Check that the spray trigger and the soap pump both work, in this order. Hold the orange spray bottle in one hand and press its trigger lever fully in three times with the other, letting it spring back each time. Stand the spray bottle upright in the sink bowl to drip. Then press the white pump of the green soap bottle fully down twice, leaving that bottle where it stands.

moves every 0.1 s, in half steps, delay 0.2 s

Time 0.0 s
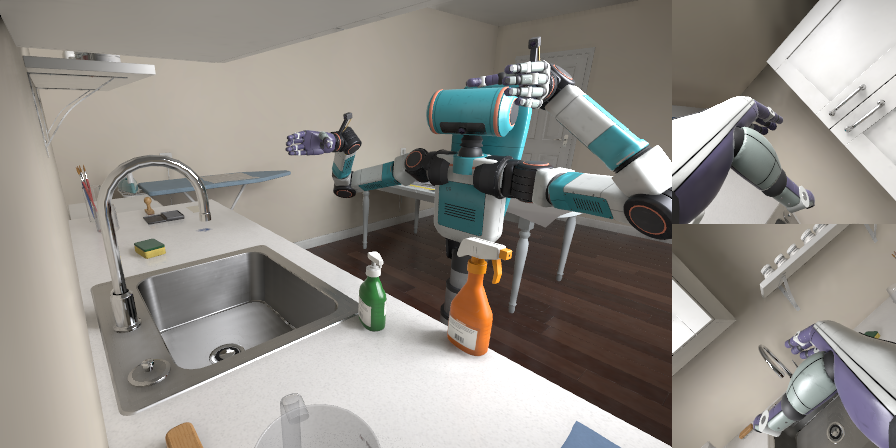C518 R487522510490510401401487509093t515490622i521603619m504605623r487605619l472601598e518573618 L573487415401507487487505599093t515510622i521397619m504395623r487394619l472398598e660543408

hold
Lt507496501i500497499m500499500
Lt534477501i501491496m500490498r500496499
Lt556447489i503477487m500481494r498486493l497496497
Lt552421469i505470479m500465482r497476485l494491493
Lt517412454i504474478m501469481r496470477l491485487
Lt487432459r497478480l491485485
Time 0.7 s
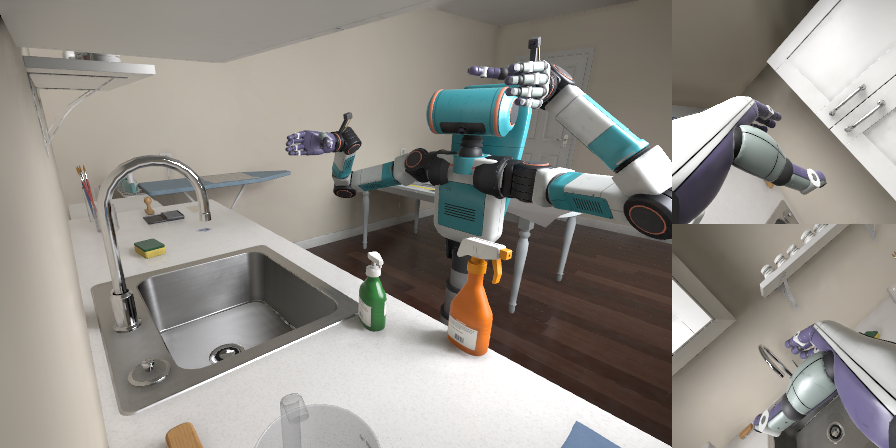C518 R487522510490510401401487509093t515490622i521603619m504605623r487605619l472601598e518573618 L573487415401507487487505599088t547490623i522387615m504386621r487390618l471398598e660543408

Lt481464478i501497497m500491492r498493493l495494493
Lt487488494i499505505r499498498l498498498
Lt495507506i493526521m499517513r500506506l500502502
Lt491522512i491556527m499565521r502545521l501515511
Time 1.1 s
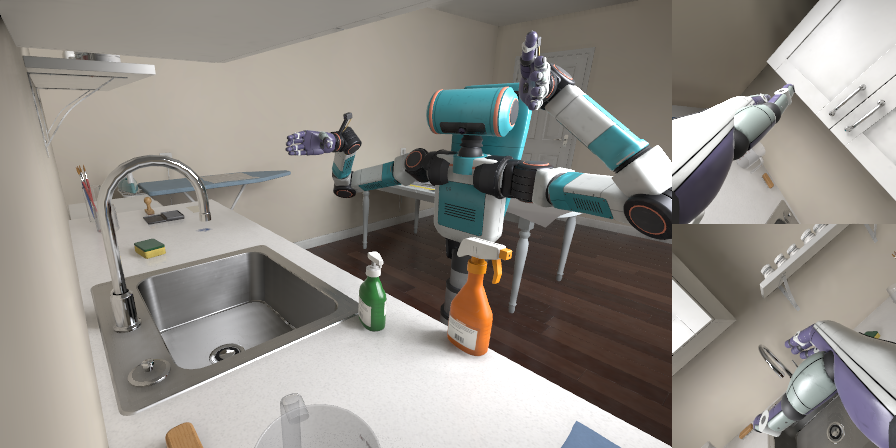C518 R487522510490510401401487509093t515490622i521603619m504605623r487605619l472601598e518573618 L573487415401507487487505599026t562400575i526362595m504355602r483362597l461382584e660543408

Lt481536511i493575519m501596500r506589508l509556516
Lt469544500i497560506m503588472r508595477l516577496
Lt471536493i500533498m502550466l517567476
Lt481523493r503524472l513533475
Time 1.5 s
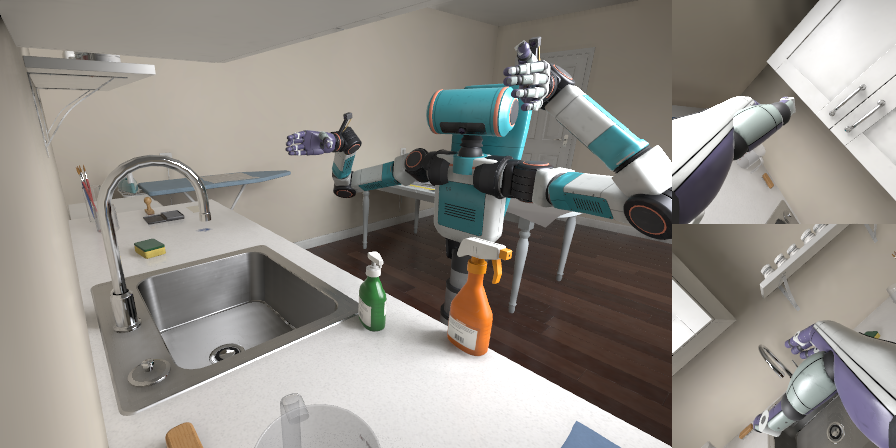C518 R487522510490510401401487509093t515490622i521603619m504605623r487605619l472601598e518573618 L573487415401507487487505599000t550418587i517413623m504413623r485404618l463400597e660543408

Lt491511498m501505492l507508486
Lt498503500m500502496r500503493l502503493
R506506489503498500500t500504500i500497501m500496500r500496500l500498501 Lt499502499i501505499
R516516470510494499500t500507500i500494502m500493500r500493500l500495503 Lt499501498l501501496
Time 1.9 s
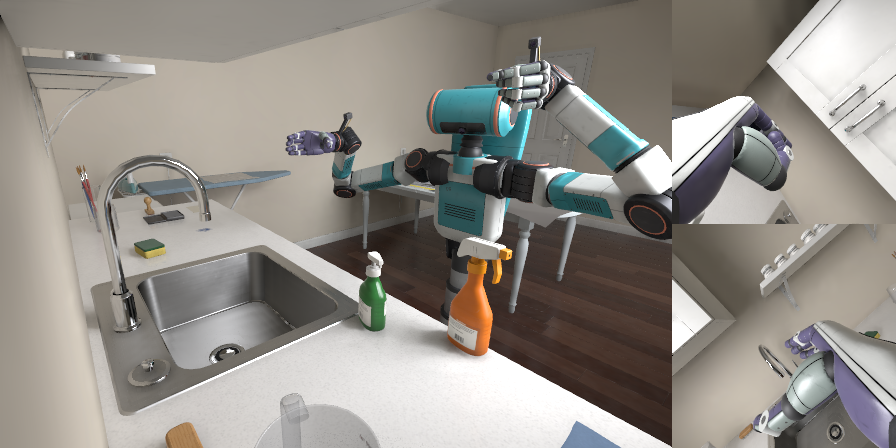C518 R487522510490510401401487509093t515490622i521603619m504605623r487605619l472601598e518573618 L573487415401507487487505599000t522454581i517445621m506463589r491467583l479466576e660543408

R529528451517488498500t500510500i500491503m500490500r500490500l500493504
R541538437520484498500t500502500i500499500m500499500r500495500l500496502
R550542429521484500500t500513501i500494501m500496500r500495500l500496502 L501498501
R554542428524484500500t500501500i500499500m500498500r500500499l500499500
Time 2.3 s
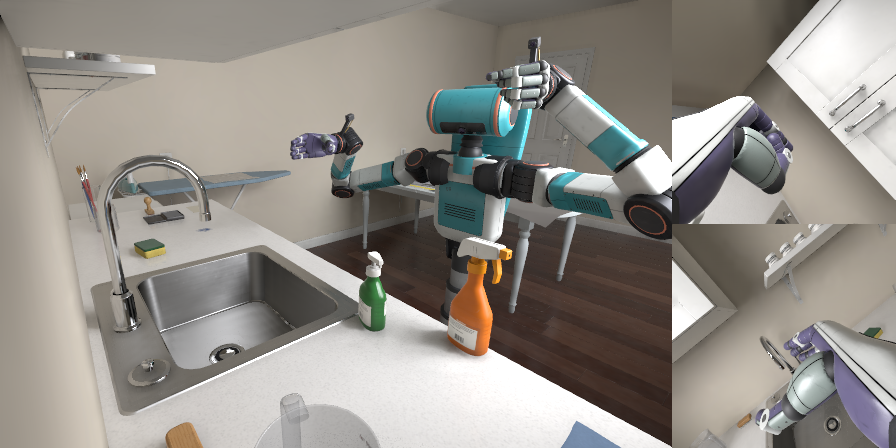C518 R490526503495517402401487503087t515497622i521598621m504599623r488598620l472597601e515573614 L573487415401507486487505599000t522455580i518450619m506464587r491469578l480468571e660543408

R558540430524484500500t500503500i500497501m500495500r500497500l500497501
R561540433521484500500t500499499i500498501m500496500
R564542433520486501500t500508500i500492502m500498500
R564542433521486503500t501523499i499485502m500495500e482500417
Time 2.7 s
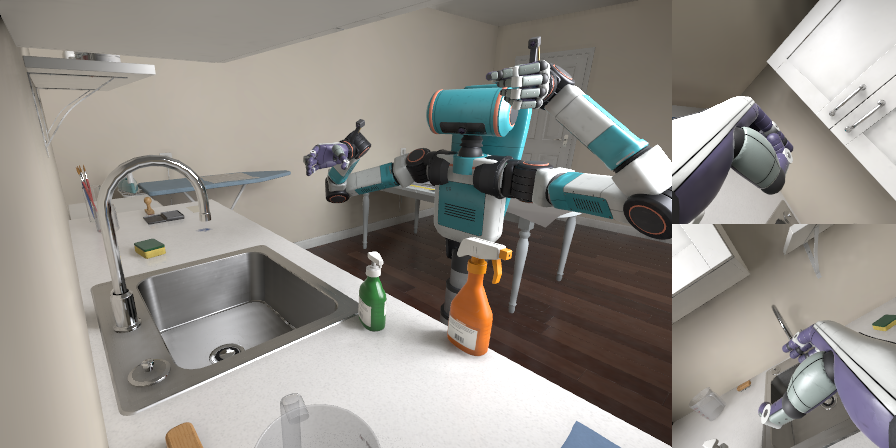C518 R502536488506534406401488489078t515502623i521595621m504595623r488595619l472594602e508575598 L573487415401507486487505599000t522455580i518450619m506464587r491469578l480468571e660543408

R564540433523486501500t500499500i499500500m500499500l500503499
R563538436523486501500i500505499l501498501
R563540436521488503500l501499501
R565540435518488503500l500499501
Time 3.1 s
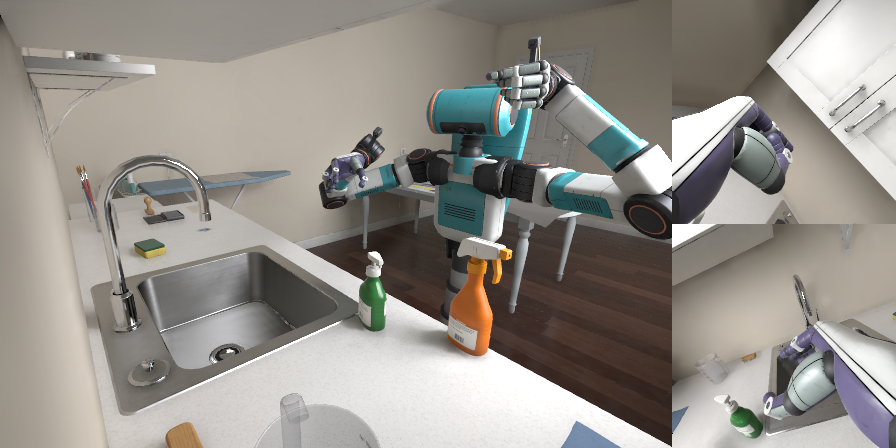C518 R516545473516548414403490477056t515516622i520584623m504591623r488593620l472593603e504576579 L573487415401507486487505599000t522455580i518450619m506464587r491469578l480468571e660542408

R565540435518488503500l500501500e507496411
R564542433521488503500e511490413
R561542433520488504500e517492413
R560542431520490504500e522494414
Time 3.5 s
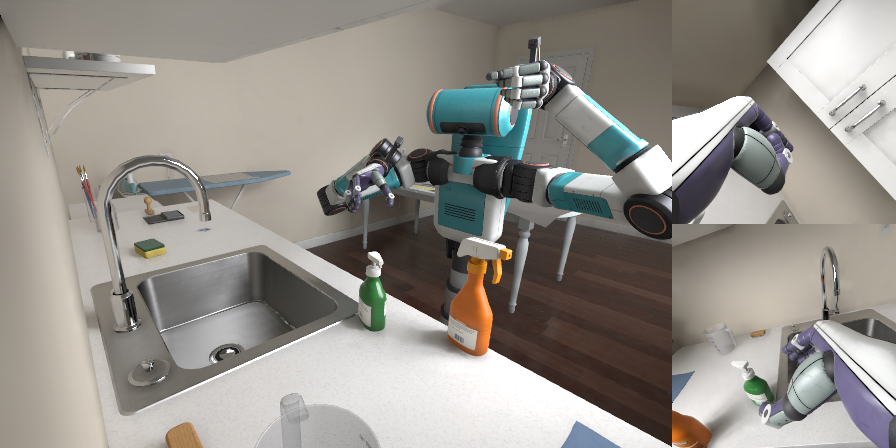C518 R532556457523562425406493465074t515503622i521592622m504592623r488593620l472592603e505575554 L573487415401507486487505599000t522455580i518450619m506464587r491469578l480468571e660542408

R557544428520490504500e526494415
R556544427518490505500e532492418
R550548427521492506500e536492423
R544548423521492506500e539490426
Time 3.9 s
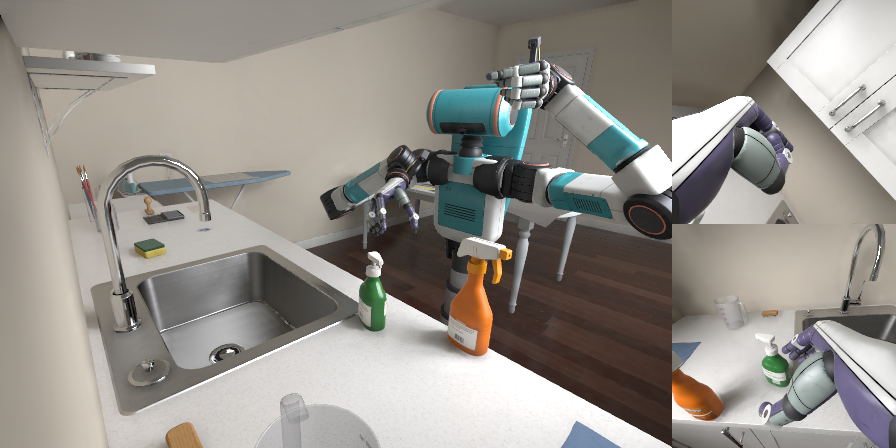C518 R544565444526572436409496458074t515503622i521592622m504592623r488593620l472592603e509574540 L573487415401507486487505599000t522455580i518450619m506464587r491469578l480468571e660543408

R539548423518492505500e541494432
R532548424518494505500e542492436
R522540435515494505500e536488447
R514530450510496505500
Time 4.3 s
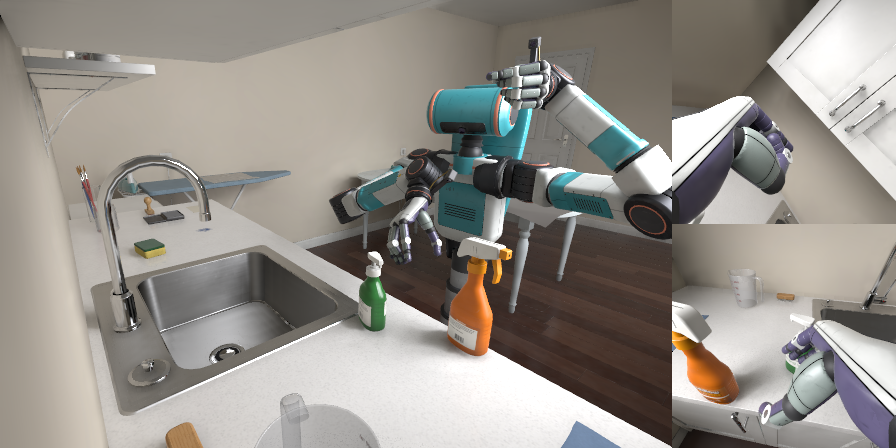C518 R554577428527582450412499452074t515503622i521592622m504592623r488593620l472592603e517573523 L573487415401507486487505599000t522455580i518450619m506464587r491469578l480468571e660543408

R505516472505498503500
R501504489
hold
hold
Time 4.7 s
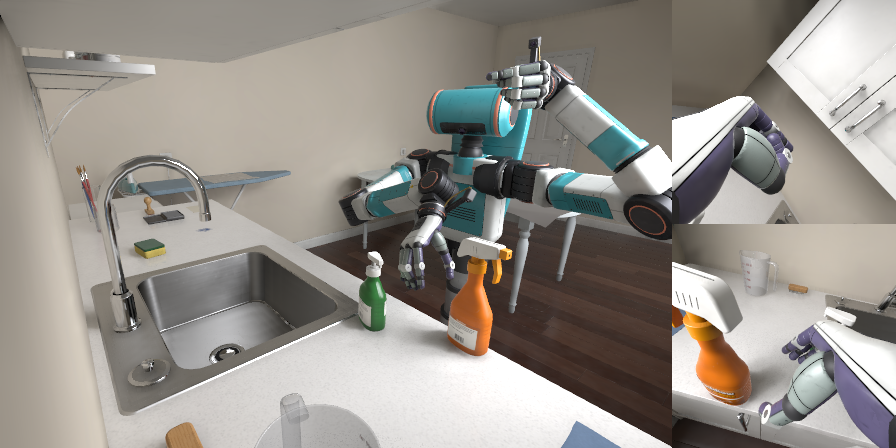C518 R557584417525588459414501449074t515503622i521592622m504592623r488593620l472592603e524571514 L573487415401507486487504599000t522455580i518450619m506464587r491469578l480468571e660543408

R501500499
R515508481499500499500e511494488
R534520462e519476473
R548528442499498501500e527454461
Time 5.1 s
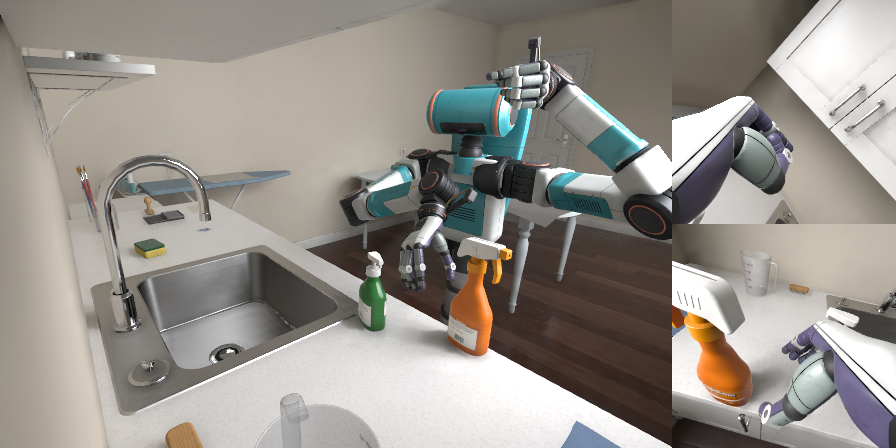C518 R558584415525587459414501449074t515503622i521592622m504592623r488593620l472592603e524571514 L573487415401507487487505599000t522455580i518450619m506464587r491469578l480468571e660543408

R551532434e537446451
R543526440e539456457
R531520454499500499500e536468465
R522512467e528480475
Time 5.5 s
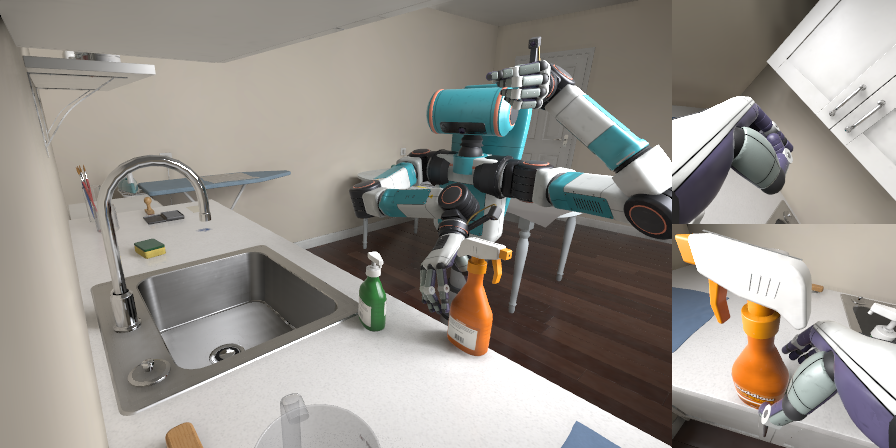C518 R568591401525587458415500448074t515503622i521592622m504592623r488593620l472592603e532561503 L573487415401507486487505599000t522455580i518450619m506464587r491469578l480468571e660543408

R516508478
R508506488
hold
hold
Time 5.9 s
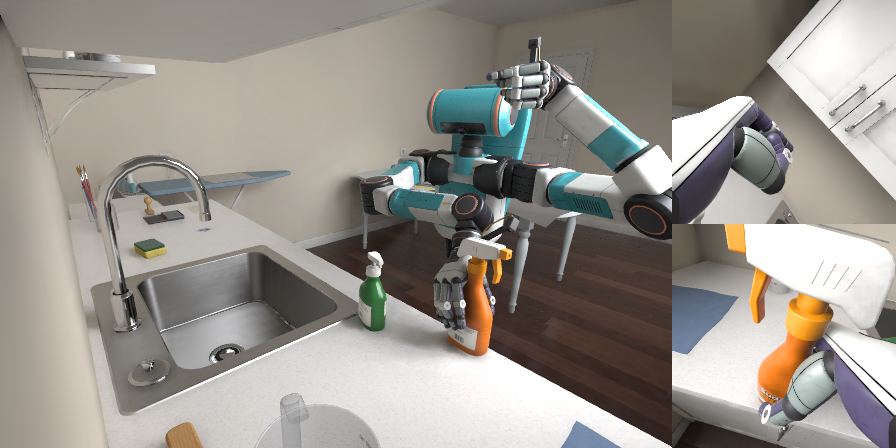C518 R572594396526587458415500448074t515503622i521592622m504592623r488593620l472592603e537558499 L573487415401507487487504599000t522455580i518450619m506464587r491469578l480468571e660543408

Rt500502500i500498500m500498500r500499500l500499501
R501498501t500505500i500495501m500495500r500496500l500496502
Ri500496501
Rt500504500i500495501m500495500r500496500l500496501
Ri500495500m500495500r500496500l500496501
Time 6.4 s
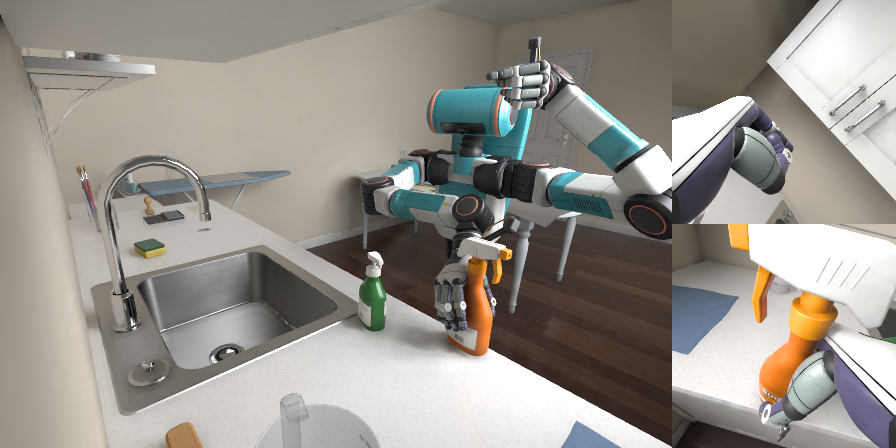C518 R572594396526587458415500448071t515505622i521590623m504590623r488592620l472591604e537558499 L573487415401507487487505599000t522455580i518450619m506464587r491469578l480468571e660543408

Rt500502500i500497500m500495500r500496500
Rt500502500i500498500m500495500r500496500l500501500
Rt500503500i500497500m500495500r500496500l500501500
Rt500503500m500495500r500496500
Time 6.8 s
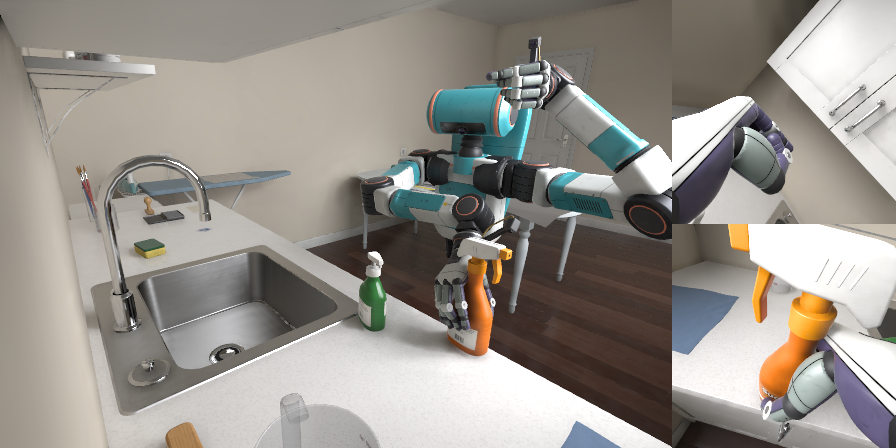C518 R572594396526587458415500448059t515509622i521584623m504583623r488586620l472586605e537558499 L573487415401507487487505599000t522455580i518450619m506464587r491469578l480468571e660543408

Rt500504500m500495500r500495500l500497501
Rt500504500i500497500m500495500r500495500l500496501
Rt500504500m500495500r500495500l500496501
Ri500497500m500499500r500495500l501496501
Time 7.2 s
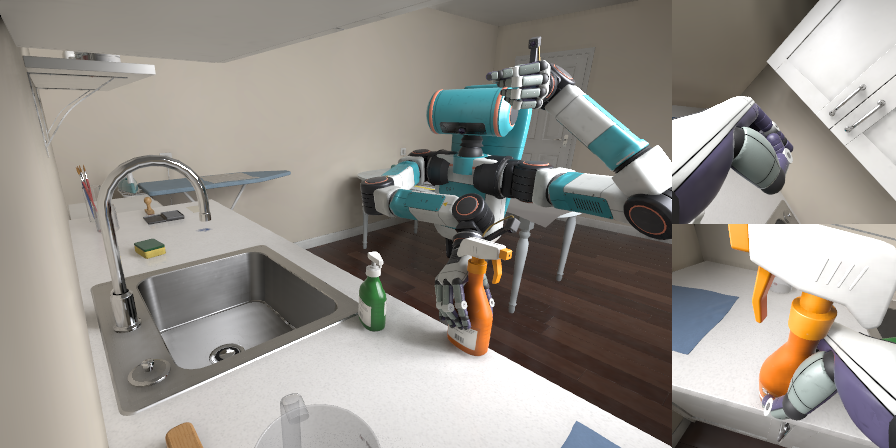C518 R572594396526587458415500448052t515512622i521581623m504578623r488582620l472586605e537558499 L573487415401507487487505599000t522455580i518450619m506464587r491469578l480468571e660543408

Rt500498500r500495500l500498500
Ri500497500r500494500l500498500
Ri500496500r500499500l500498501
Ri500494500
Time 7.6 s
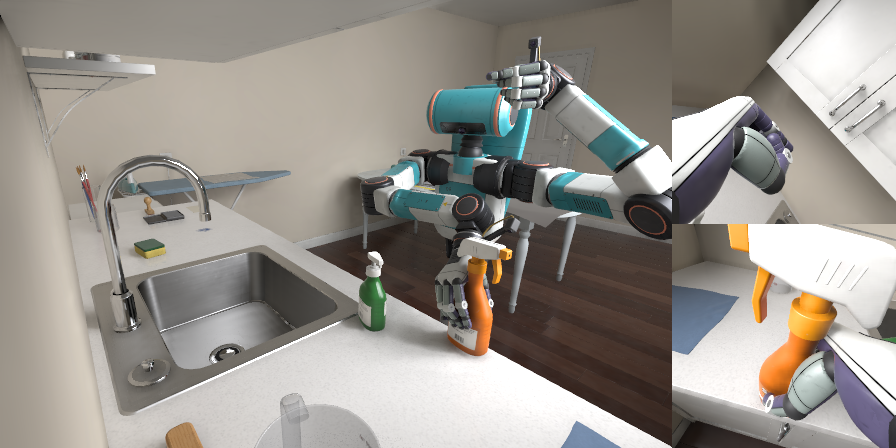C518 R572594396526587458415500448049t515514622i521578623m504577623r488576620l472581606e537558499 L573487415401507487487505599000t522455580i518450619m506464587r491469578l480468571e660543408

Ri500493500l500495501
Ri500493500l500497500
Rt500510498i500494499m500497499r500498499l500495501
Rt502528494i500486497m500492498r500496499l500494501
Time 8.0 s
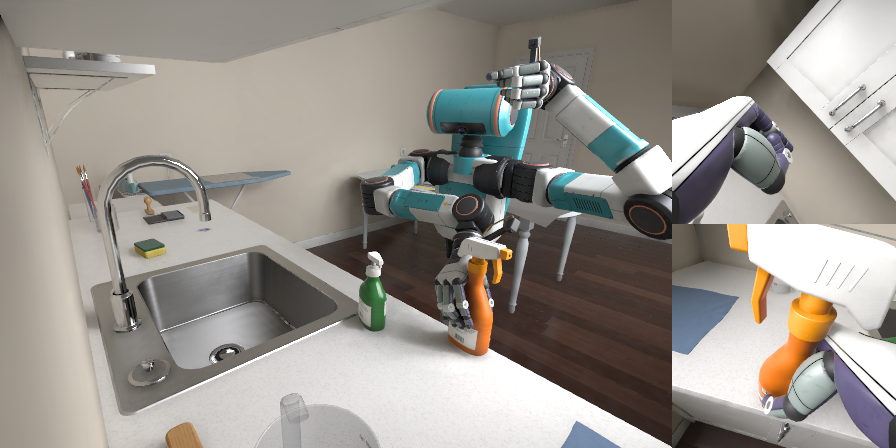C518 R572594396526587458415500448048t515512622i521573623m504576623r488575620l472579607e537558499 L573487415401507487487505599000t522455580i518450619m506464587r491469578l480468571e660543408

Rt504542486i499478494m500488497r500494499l500493501
Rt504544483i499475493m500488496
Rt504544482i499474492m500486496r500494499
Ri500473492l501498500
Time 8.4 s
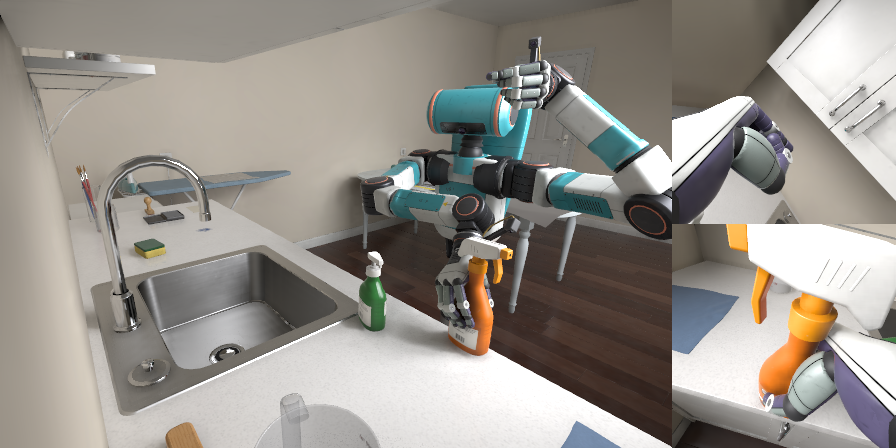C518 R572594396526587458415500448043t516515622i521571623m504574623r488574619l472572608e537558499 L573487415401507487487505599000t522455580i518450619m506464587r491469578l480468571e660543408

Rr501494499l501503500
hold
hold
hold
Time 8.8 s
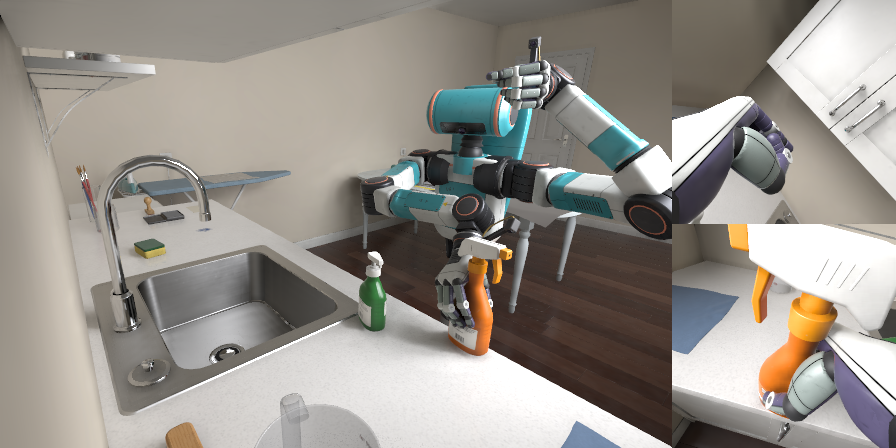C518 R572594396526587458415500448042t517516622i522571623m504574623r488574619l473571608e537558499 L573487415401507487487505599000t522455580i518450619m506464587r491469578l480468571e660543408

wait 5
Rt502543482m501486496
hold
R500496500
hold
hold
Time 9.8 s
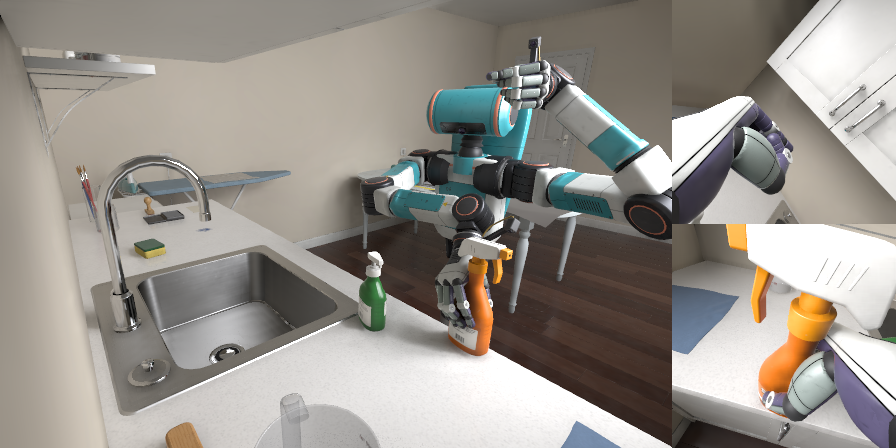C518 R572594396526587458415501448042t517516622i523571623m505574623r488574619l473573608e537558499 L573487415401507487487505599000t522455580i518450619m506464587r491469578l480468571e660543408

hold
R492478512e484478509
R481460524499498501500e468456518 L499502501
R463454546499496501500e445460538 L487520501497504497500
R450458568500496500500 L475540498496508493500
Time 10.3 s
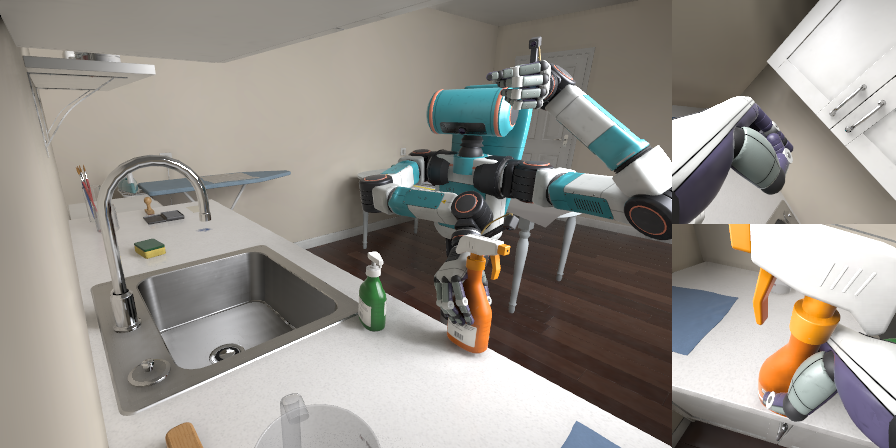C518 R570590398526587458415500447042t516516622i523571623m505574623r488574619l473573608e534554501 L573487414401507487487504599000t522455580i518450619m506464587r491469578l480468571e660543408

R441466579501496499500 L461562495494512487500
R438470581501494499500 L452576491491516484500
R438476581500494500500 L450582491491520484500
R437476580500494500500 L448582493491520484500
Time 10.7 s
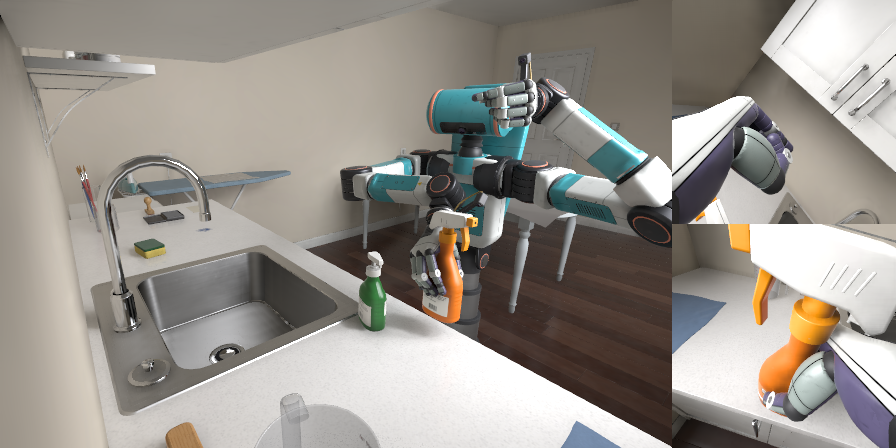C518 R560584411527587458416500445042t516516622i523571623m505574623r488574619l473573608e523551511 L566498414401514493494509599000t522455580i518450619m506464587r491469578l480468571e663546408

R436478578503494500500 L447584491490520482500e514518507
R434478577503494500500 L447584491488520481500
R433480575500494500500 L448582493491520481500
R429480574500494500500e463496597 L447582494491520481500
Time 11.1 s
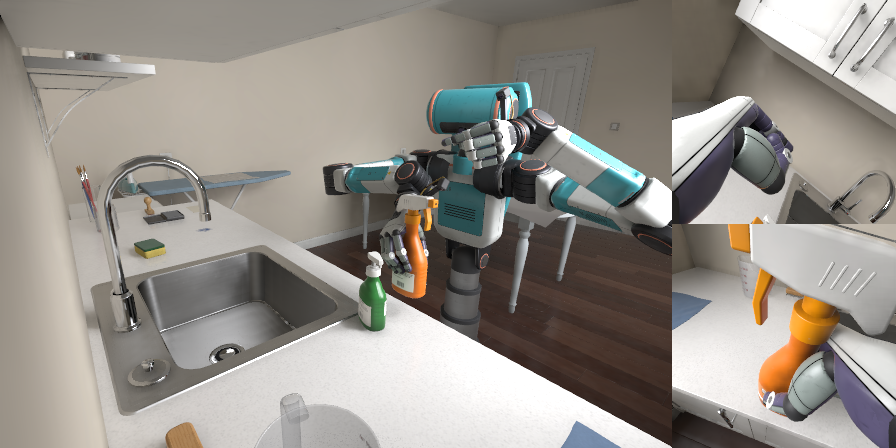C518 R546579429529587460419500442042t516516622i523571623m505574623r488574619l473573608e509552529 L554517412404527507511516598000t522455580i518450619m506464587r491469578l480468571e668552410

R421484565501494499500e470492593 L444582494490520482500
R415484551500494500500e478494586 L442582495490520482500
R411492526500494500500e488500559 L442582498491518484500
R407502497500494500500e495502528 L440580502492514485500
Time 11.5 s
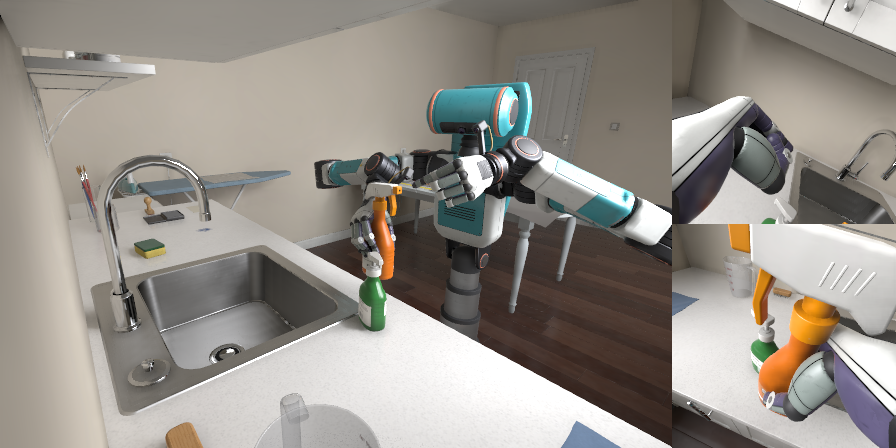C518 R530576443531586461421500438042t516516622i523571623m505574623r488574619l473573608e501551550 L542536411411541519529521594000t522455580i518450619m506464587r491469578l480468571e665558410

R418512468501494501500e502506493 L440574508494512487500
R432518450501496501500e506508468 L440564513495510491500
R456516451500498500500e508506461 L452544518496506496500
R474510462 L466524522497504497500
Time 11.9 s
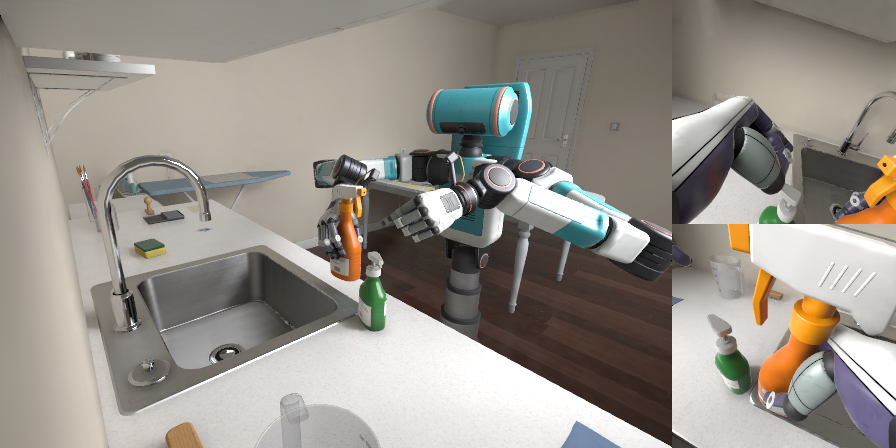C518 R510579439533587462425500434042t516516622i523571623m505574623r488574619l473573608e500553555 L527555412419552526542522588000t522455580i518450619m506464587r491469578l480468571e653566409

R490502480 L483506517
L497500508500500500500
hold
hold
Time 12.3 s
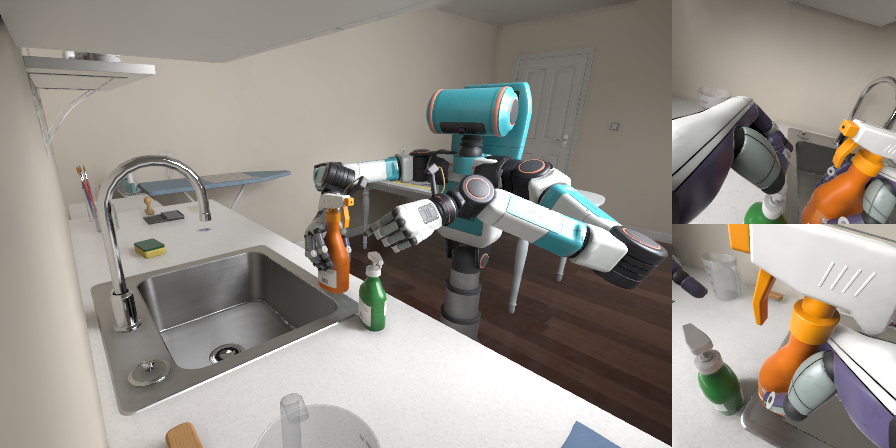C518 R506581434533586462425500434042t516516622i523571623m505574623r488574619l473573608e501554550 L522558416420553527544522587000t522455580i518450619m506464587r491469578l480468571e648569409

hold
hold
L503496500
hold
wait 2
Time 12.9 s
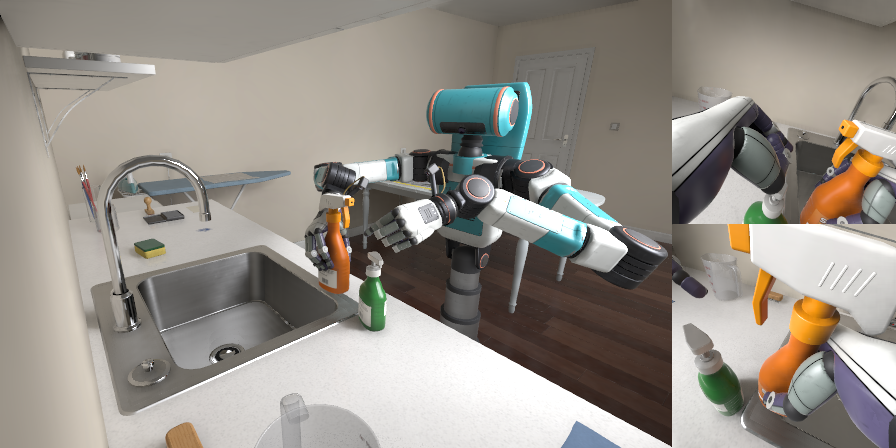C518 R506581434533586462425500434042t516516622i523571623m505574623r488574619l473573608e501554550 L523558415420553527544522587000t522455580i518450619m506464587r491469578l480468571e648568409

L489494521496500501500
L476490540492500499500
L466492549
L463496549497498500500
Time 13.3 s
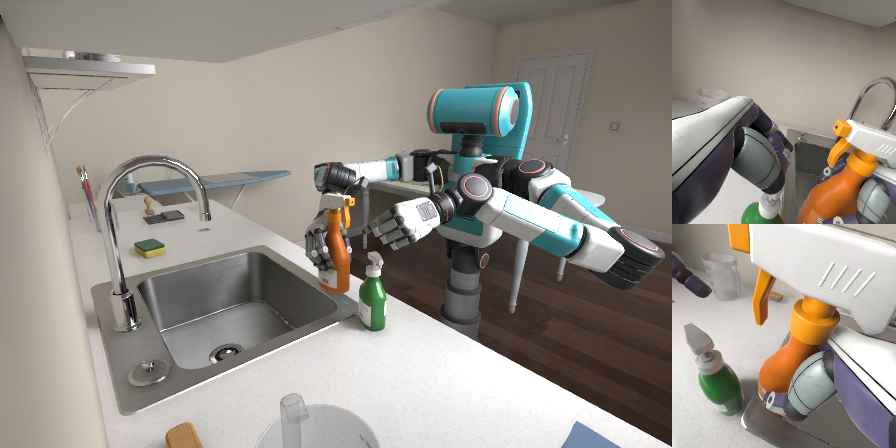C518 R506581433533586462425500434042t516516622i523571623m505574623r488574619l473573608e501554550 L520557419420554525544525586000t522455580i518450619m506464587r491469578l480468571e644570409

L463498549e444508506
L464500547
L466500540
R504496499501498501500 L469500541
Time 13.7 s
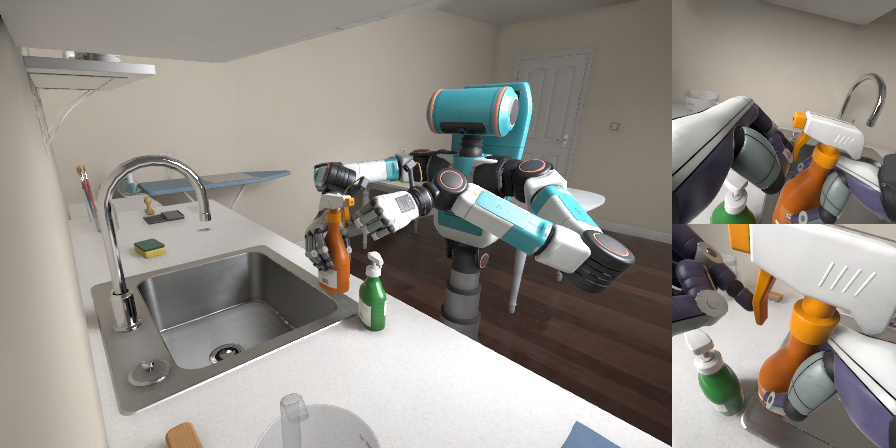C518 R506581434533586462425500434042t516516622i523571623m505574623r488574619l473573608e501554550 L513557428420554524543526586000t522455580i518450619m506464587r491469578l480468571e634571410

L480498529i500502499
Rt504544482i497474493m500486496r500494499
L493500514i500504499
hold
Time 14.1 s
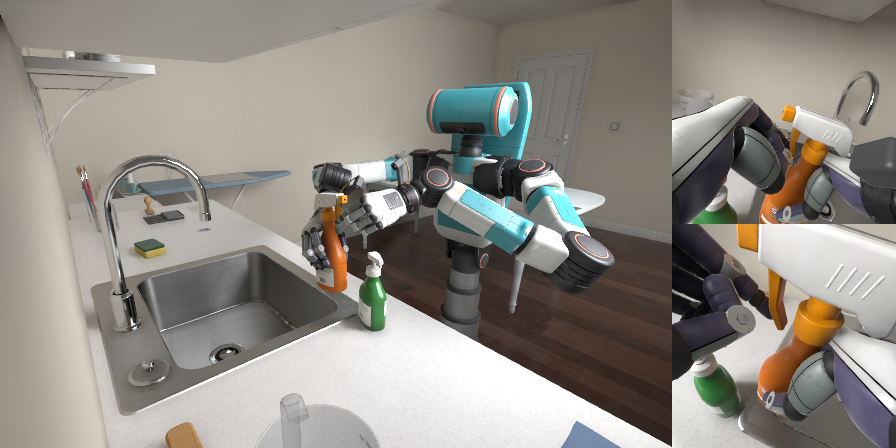C518 R504581434535585460424500435042t516516622i523571623m505574623r488574619l473573608e501554552 L509557433419555523542526587000t522455580i517446620m506464587r491469578l480468571e626573412

L495500512
L507498499
L521498484i501507498
Rt501544481m500487496 L532498469i501508498
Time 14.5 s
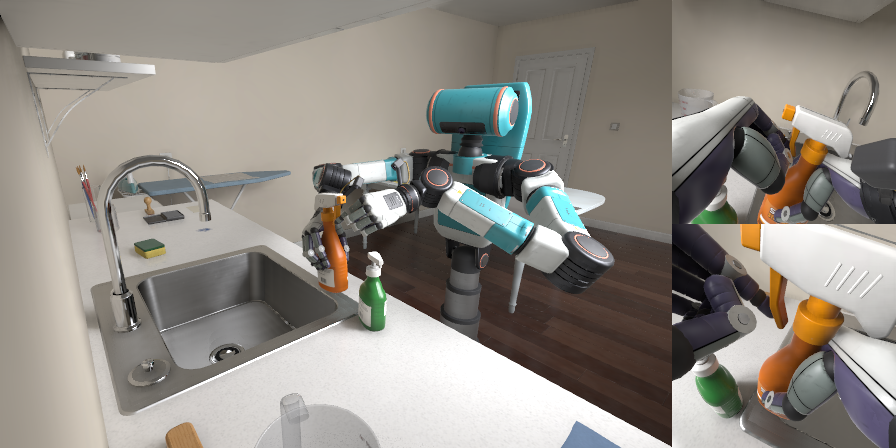C518 R505581434535584460425500434042t517515622i520571623m504573623r488573619l473573608e501555552 L509557432419555523542526587000t522455580i517446621m506464587r491469578l480468571e627573412

L536498465i501508497e553486488
L530498471i501508497
L523496477i500501500
L512498489i500497501
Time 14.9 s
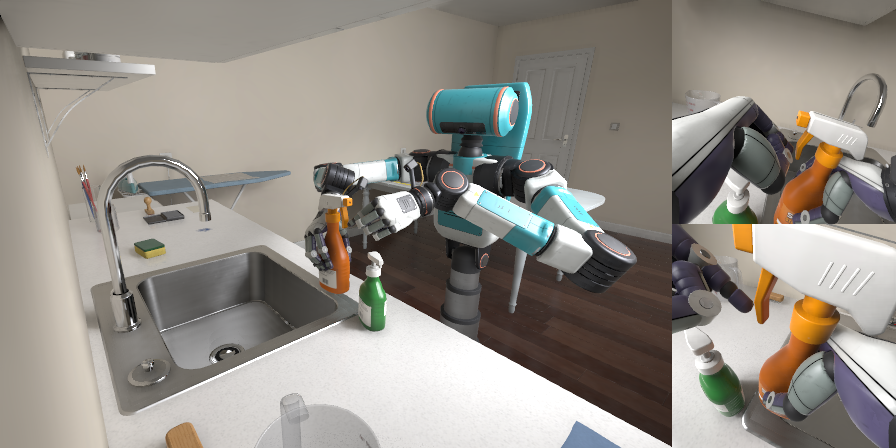C518 R506581433534586461425500434042t516516622i520571623m503573623r487573619l473573608e501554550 L515557426419554524543526586000t522455580i518453618m506464587r491469578l480468571e635571410

R500496503 L503498497i500498501
L489500515i500498501
L475500530
L466500540
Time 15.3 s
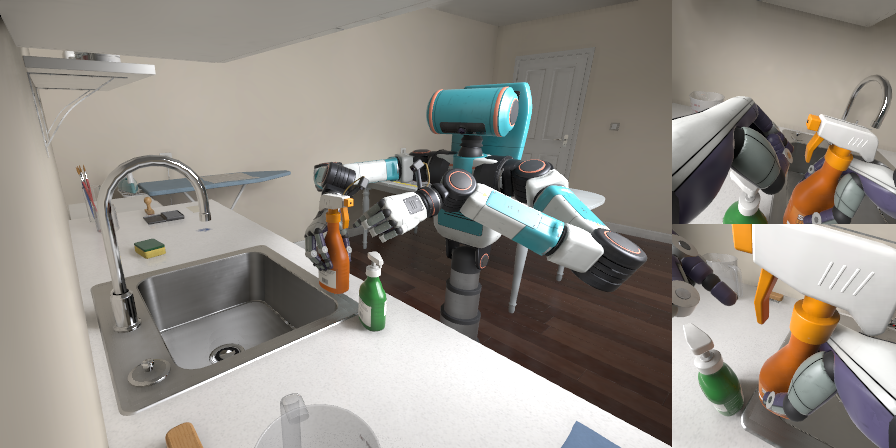C518 R506581433533587462425500434042t516516622i520571623m503573623r487573619l473573608e501554550 L516557425420554524543526586000t522455580i518452619m506464587r491469578l480468571e637571410

L465500542
L469500538
Rt501544482 L477500531
L486498523e481498503
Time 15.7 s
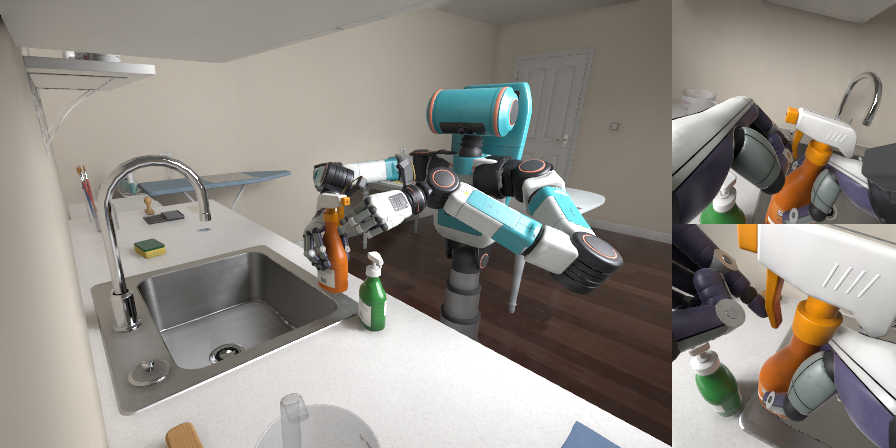C518 R505581434533586461424500435042t516516622i520571623m503573623r487573619l473573608e501554551 L510557431420555523543526587000t522455580i518449620m506464587r491469578l480468571e628573412

Rt504544482r500494499 Li500502499
hold
L495500512i500504499
L506500500
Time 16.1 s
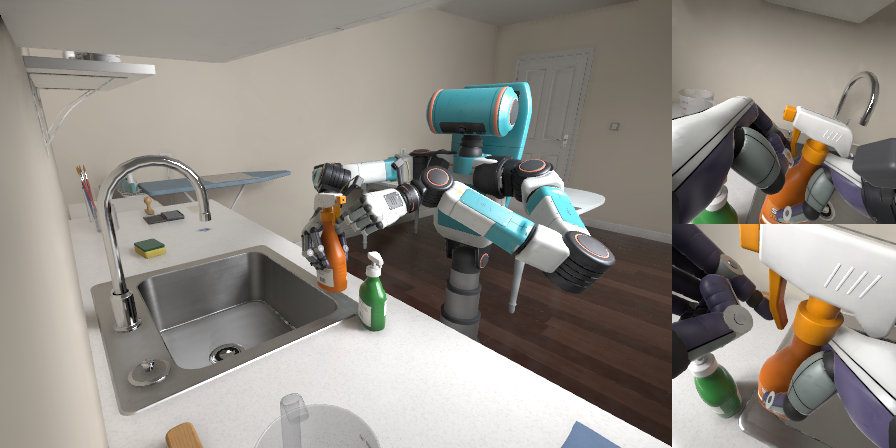C518 R504581434535584460424500435042t517516622i520571623m503573623r487573619l473573608e501555552 L509557433419555523542526587000t522455580i517448620m506464587r491469578l480468571e626572412

L518500484i501505498
L532498469i501505498
L536496465i501505498
Rt502544481r501494499 L530498471i500502500
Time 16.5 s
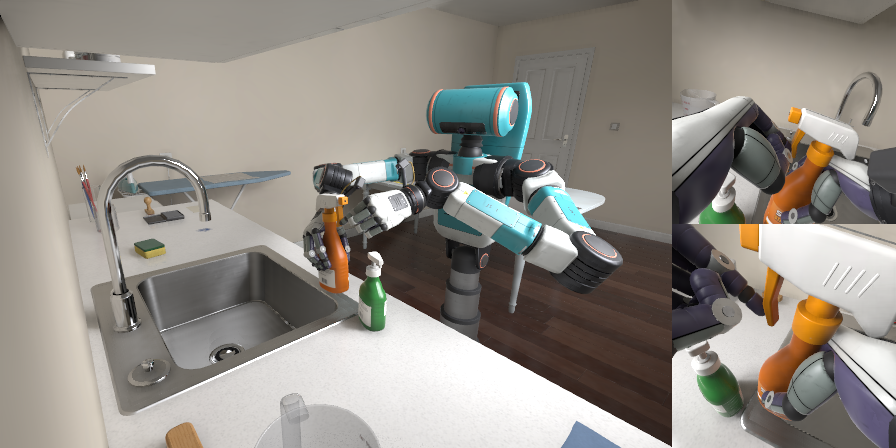C518 R505581434535585461425500434042t517515623i520571623m503573623r487572619l473573608e501555551 L513557428419554524543526587000t522455580i518450619m506464587r491469578l480468571e632572411

L523496477
R500496503504500502500 L512498489i500498501
L503498500
L489500515i500499500e486498499
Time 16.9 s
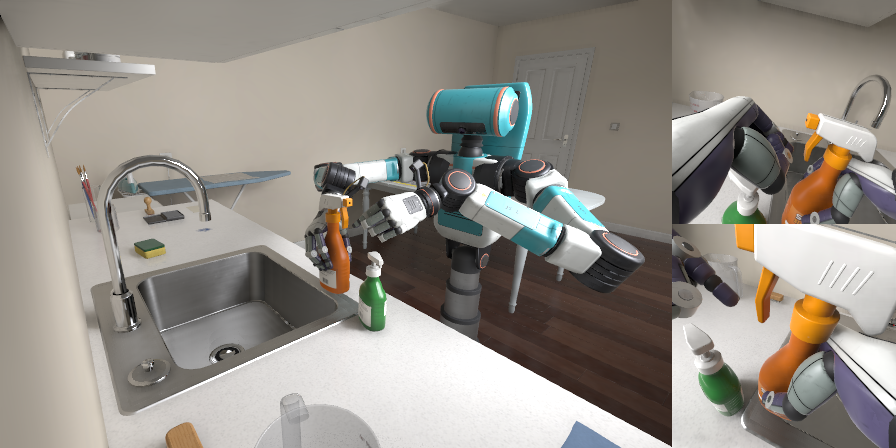C518 R506581434533587463425500434042t517516622i520571623m503573623r487572619l473573608e501553550 L517557423420554524543526586000t522455580i518451619m506464587r491469578l480468571e639571410

L475500530
L465500539
L463500543
L471500539
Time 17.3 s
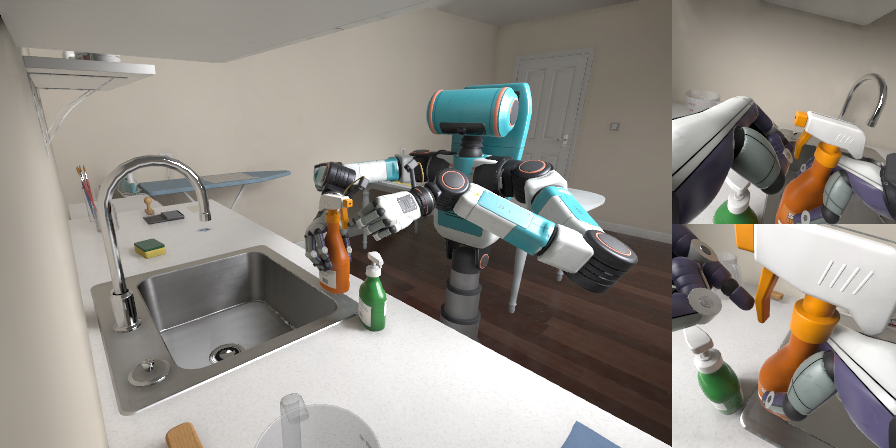C518 R505581434533587463425500434042t517516622i520571623m503573623r487572619l473573608e501554550 L513557428420554524543526587000t522455580i518450619m506464587r491469578l480468571e632572411

Rt501544482 L477500531
L486498523
Rt503544482 Li500503499
L492500515i501504499
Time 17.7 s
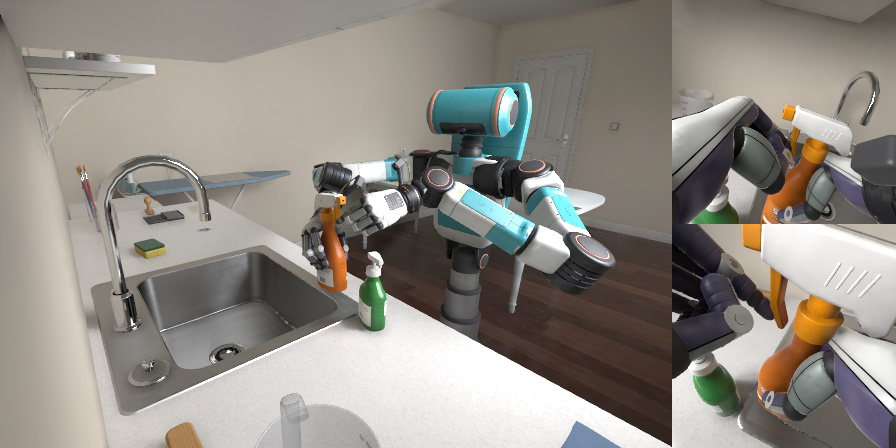C518 R504581435534585461424501435042t517516622i520571623m503573623r487572619l473573608e501554551 L509557432419555523542526587000t522455580i517448620m506464587r491469578l480468571e627573412

hold
L495500512i501505498
L507498499495500497500i501506498
R516496494507498507500 L522496483489496491500e518478490
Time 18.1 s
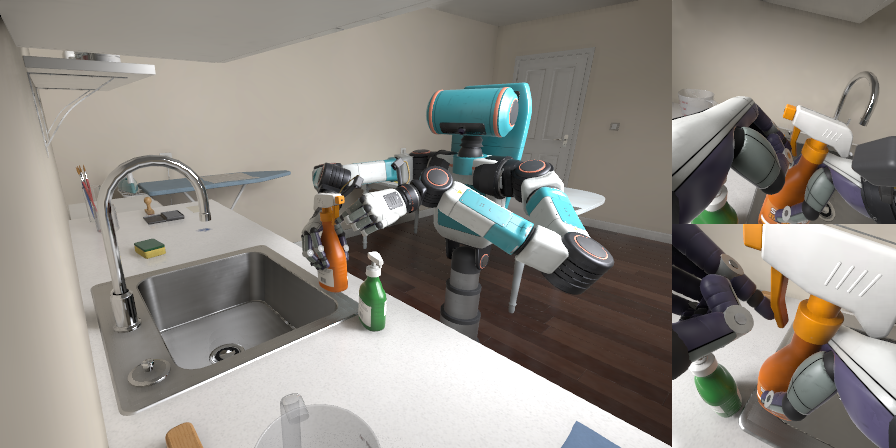C518 R504581435535585460424501435042t518515622i520571623m503573623r487572619l473573608e501555552 L509557433419555523542526587000t522455580i517447620m506464587r491469578l480468571e626573412

R512496495 L536492465485492486500e528468486
L545488457480490483500i501505498e531466486
L548486455477488480500e528464489
R497498500 L545482457477486480500i500498501e520464490
